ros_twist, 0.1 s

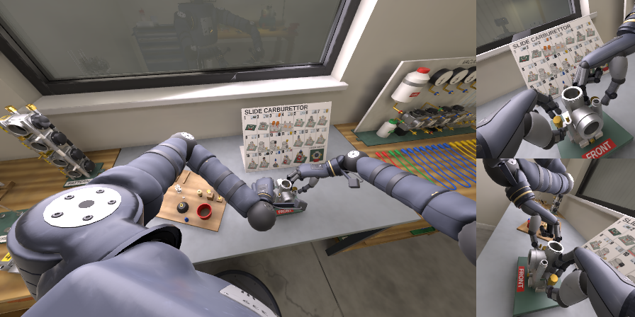R 519 27 84, -32 17 -93, -19 95 24, 23, tips 15 28 124, 24 66 126, 6 66 125, -9 40 64, -21 39 58. L 450 101 84, 39 -14 -91, -77 -58 -24, 25, tips 16 -27 124, 24 -66 125, 6 -66 125, -10 -40 66, -22 -39 60. Base. Head 32 48. Camera 117 42 632, 56 36 -74, 54 -84 0

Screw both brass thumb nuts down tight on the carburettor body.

right_twist: {linear: {x: -0.002, y: 0.003, z: -0.001}, angular: {x: 0.00, y: 0.00, z: 0.18}}
right_gripper: {position: 0.022}
right_thumb: {thumb_x: 0.000, thumb_y: 0.012, thumb_z: -0.002}
right_index: {index_x: 0.001, index_y: -0.033, index_z: 0.000}
right_middle: {middle_x: 0.000, middle_y: -0.026, middle_z: 0.000}
right_ring: {ring_x: -0.005, ring_y: 0.000, ring_z: 0.009}
right_little: {little_x: -0.002, little_y: 0.000, little_z: 0.011}
left_twist: {linear: {x: 0.000, y: 0.000, z: 0.000}, angular: {x: 0.00, y: 0.00, z: 0.17}}
left_gripper: {position: 0.023}
left_thumb: {thumb_x: -0.004, thumb_y: -0.024, thumb_z: 0.000}
left_index: {index_x: 0.000, index_y: 0.032, index_z: 0.001}
left_middle: {middle_x: 0.007, middle_y: 0.023, middle_z: -0.003}
left_ring: {ring_x: 0.000, ring_y: 0.000, ring_z: 0.000}
left_little: {little_x: 0.000, little_y: 0.000, little_z: 0.000}
cmd_vel: {linear: {x: 0.000, y: 0.000}, angular: {z: 0.00}}
head: {pan: 0.00, tilt: 0.00}
